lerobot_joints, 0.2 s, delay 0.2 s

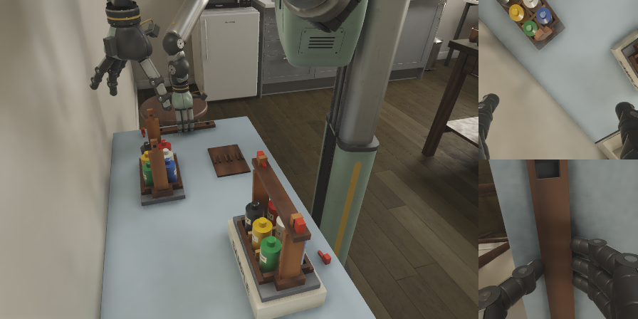R joints 83 41 -124 100 -51 -11 41, 452 -237 21, 0 3 -100, -27 96 3, 26, tips 0 -23 144, 23 21 146, 0 21 146, -23 21 146. L joints 125 52 -112 121 -84 21 128, 453 258 366, 1 -2 -100, -88 47 -2, 126, tips 0 74 145, 23 -100 132, 0 -73 147, -23 -102 130. Torso joints 835. Base. Camera 240 915 657, 0 -82 -57, -100 0 0
{"right_j1.pos": 82.8, "right_j2.pos": 40.7, "right_j3.pos": -124.3, "right_j4.pos": 100.3, "right_j5.pos": -50.8, "right_j6.pos": -11.0, "right_j7.pos": 41.5, "right_grip.pos": 21, "right_thumb_x.pos": 0.0, "right_thumb_y.pos": -23.0, "right_thumb_z.pos": 144.4, "right_index_x.pos": 23.0, "right_index_y.pos": 20.8, "right_index_z.pos": 146.4, "right_middle_x.pos": 0.0, "right_middle_y.pos": 21.0, "right_middle_z.pos": 146.4, "right_ring_x.pos": -23.0, "right_ring_y.pos": 21.2, "right_ring_z.pos": 146.4, "left_j1.pos": 124.7, "left_j2.pos": 52.1, "left_j3.pos": -111.6, "left_j4.pos": 121.1, "left_j5.pos": -83.6, "left_j6.pos": 20.8, "left_j7.pos": 128.4, "left_grip.pos": 100, "left_thumb_x.pos": 0.0, "left_thumb_y.pos": 73.8, "left_thumb_z.pos": 145.3, "left_index_x.pos": 23.0, "left_index_y.pos": -99.9, "left_index_z.pos": 131.7, "left_middle_x.pos": 0.0, "left_middle_y.pos": -72.6, "left_middle_z.pos": 146.8, "left_ring_x.pos": -23.0, "left_ring_y.pos": -101.8, "left_ring_z.pos": 129.5, "t1.pos": 834.5, "forward.pos": 0.0, "left.pos": 0.0, "turn_left.pos": 0.0}

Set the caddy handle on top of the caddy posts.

{"right_j1.pos": 89.4, "right_j2.pos": 39.7, "right_j3.pos": -122.1, "right_j4.pos": 102.7, "right_j5.pos": -57.0, "right_j6.pos": -6.2, "right_j7.pos": 36.6, "right_grip.pos": 9, "right_thumb_x.pos": 0.0, "right_thumb_y.pos": -0.7, "right_thumb_z.pos": 135.2, "right_index_x.pos": 23.0, "right_index_y.pos": 8.5, "right_index_z.pos": 142.8, "right_middle_x.pos": 0.0, "right_middle_y.pos": 8.9, "right_middle_z.pos": 142.8, "right_ring_x.pos": -23.0, "right_ring_y.pos": 9.3, "right_ring_z.pos": 143.1, "left_j1.pos": 124.7, "left_j2.pos": 52.2, "left_j3.pos": -111.6, "left_j4.pos": 121.0, "left_j5.pos": -83.6, "left_j6.pos": 20.8, "left_j7.pos": 128.4, "left_grip.pos": 79, "left_thumb_x.pos": 0.0, "left_thumb_y.pos": 59.1, "left_thumb_z.pos": 144.6, "left_index_x.pos": 23.0, "left_index_y.pos": -102.4, "left_index_z.pos": 129.2, "left_middle_x.pos": 0.0, "left_middle_y.pos": -56.2, "left_middle_z.pos": 146.0, "left_ring_x.pos": -23.0, "left_ring_y.pos": -102.2, "left_ring_z.pos": 129.0, "t1.pos": 834.6, "forward.pos": -0.1, "left.pos": 0.1, "turn_left.pos": 0.0}
